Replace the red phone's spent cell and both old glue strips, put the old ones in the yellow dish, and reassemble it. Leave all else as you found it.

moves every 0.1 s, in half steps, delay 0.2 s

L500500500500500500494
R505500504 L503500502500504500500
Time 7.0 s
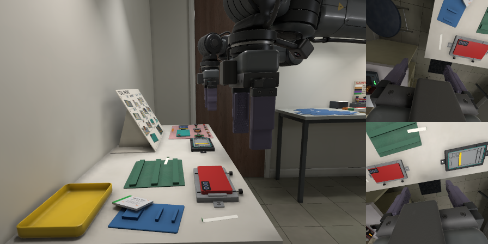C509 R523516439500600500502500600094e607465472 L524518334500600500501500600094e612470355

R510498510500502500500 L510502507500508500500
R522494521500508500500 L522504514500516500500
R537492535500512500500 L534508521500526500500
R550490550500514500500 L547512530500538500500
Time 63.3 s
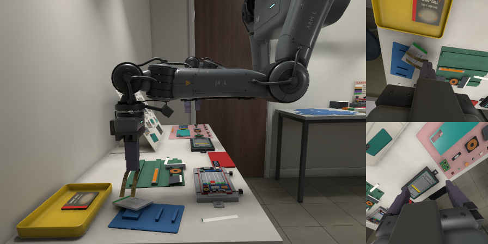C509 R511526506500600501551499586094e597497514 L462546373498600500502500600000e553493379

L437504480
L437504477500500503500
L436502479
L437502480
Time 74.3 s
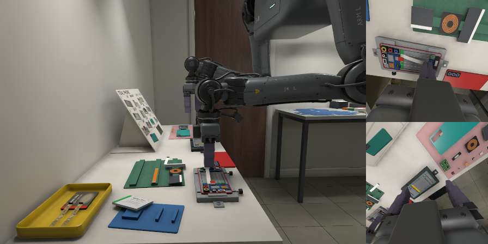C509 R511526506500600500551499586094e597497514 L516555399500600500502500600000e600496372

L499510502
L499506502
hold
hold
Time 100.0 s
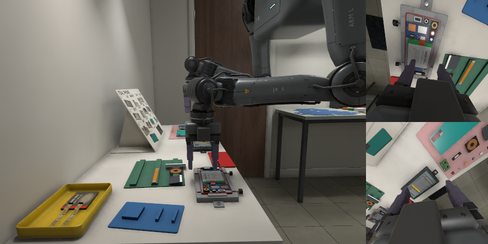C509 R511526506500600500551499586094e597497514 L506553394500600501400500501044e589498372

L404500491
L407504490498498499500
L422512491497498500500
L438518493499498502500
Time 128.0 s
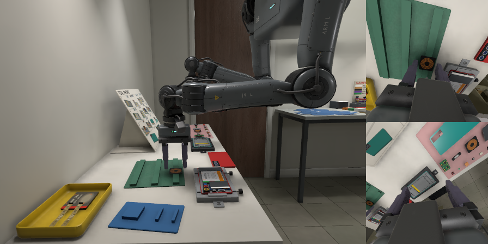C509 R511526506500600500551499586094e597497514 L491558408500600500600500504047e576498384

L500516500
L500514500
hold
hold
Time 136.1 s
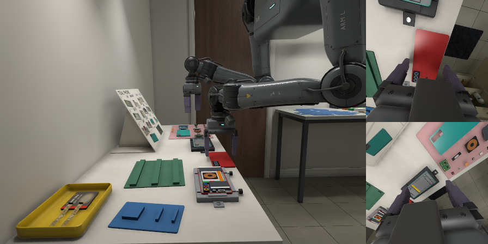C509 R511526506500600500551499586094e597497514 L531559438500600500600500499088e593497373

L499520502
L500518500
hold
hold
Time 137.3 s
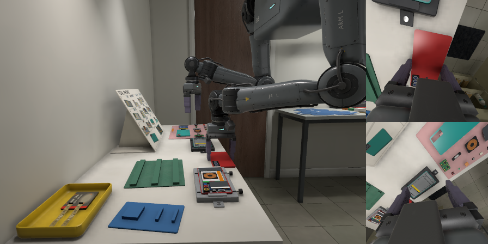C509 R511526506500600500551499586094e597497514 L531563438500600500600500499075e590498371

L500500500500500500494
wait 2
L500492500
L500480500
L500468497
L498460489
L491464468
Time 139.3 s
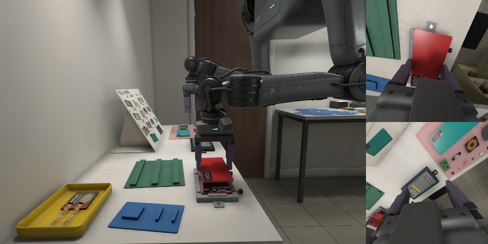C509 R511526506500600500551500586094e597497514 L518554390500600501600500498075e605495387

hold
hold
hold
hold
L500508500
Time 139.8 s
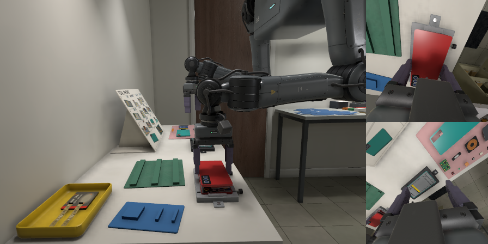C509 R511526506500600500551499586094e597497514 L517554388500600500600500498075e605495386

L500516500
L500518500
L500516500
L503514500
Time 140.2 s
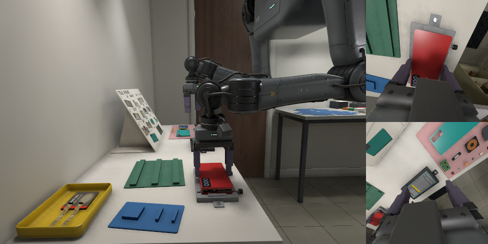C509 R511526506500600500551499586094e597497514 L517557388500600500600500498075e605495384

L504514501
L509518502
L510522503500500500500
L510524503
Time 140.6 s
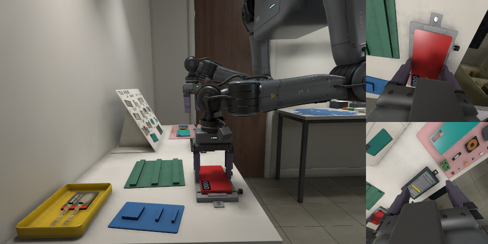C509 R510526506500600500551500586094e597497514 L517558388499600500600501498075e605495382

hold
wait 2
L506510502
L502502501501500498513
L500500500
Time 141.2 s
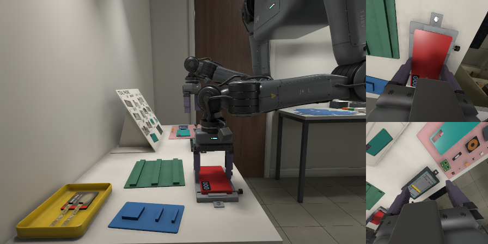C509 R510526506500600500551500586094e597497514 L517559388499600500600501498075e605495381

hold
L500498500
hold
hold
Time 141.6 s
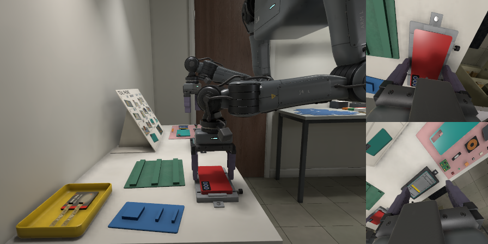C509 R511526506500600500551500586094e597497514 L517559388499600500600501498088e605495382

Le507498490
hold
Le507498488
hold
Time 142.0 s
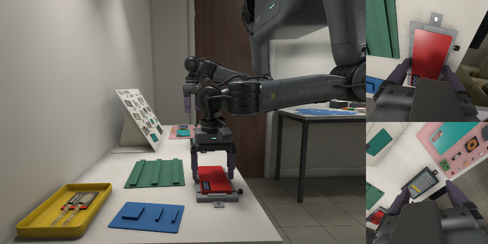C509 R511526506500600500551499586094e597497514 L517558388500600500600500498088e606495381

L500498500
L498488499e503498492
L500476493e505498496
L501462476e505498514
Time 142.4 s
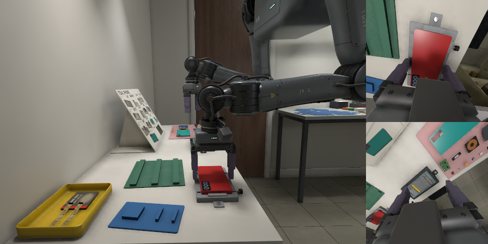C509 R511526506500600500551499586094e597497514 L517558388500600500600500498088e607495380

L501452456e502500527
L498450446e496500532
L499454444e492500531
L500466457e490502520
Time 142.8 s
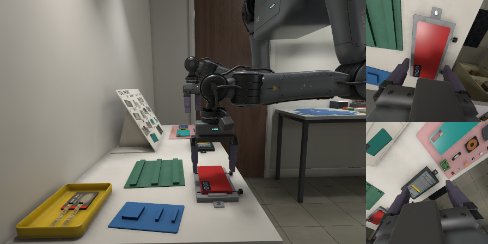C509 R511526506500600500551500586094e597497514 L517549381500600500600500498088e607495385

L501480476e493502510
L500490490
L500498497
hold
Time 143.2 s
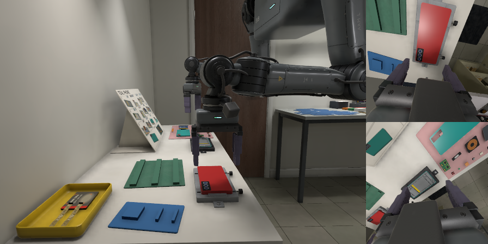C509 R511526506500600500551500586094e597497514 L517542373500600500600500498088e606495389

hold
hold
hold
hold
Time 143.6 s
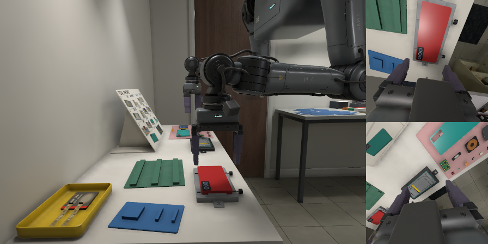C509 R511526506500600500551499586094e597497514 L517542373500600500600500498088e606495389

hold
hold
hold
hold
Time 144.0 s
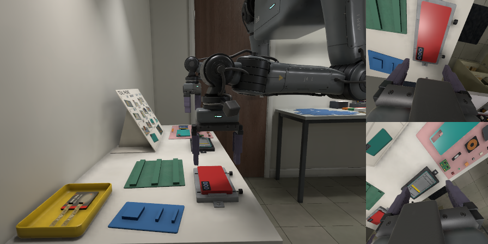C509 R511526506500600500551499586094e597497514 L517542373500600500600500498088e606495389

hold
hold
hold
hold
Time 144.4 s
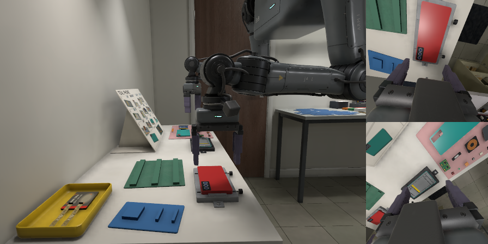C509 R511526506500600500551499586094e597497514 L517542373500600500600500498088e606495389

done
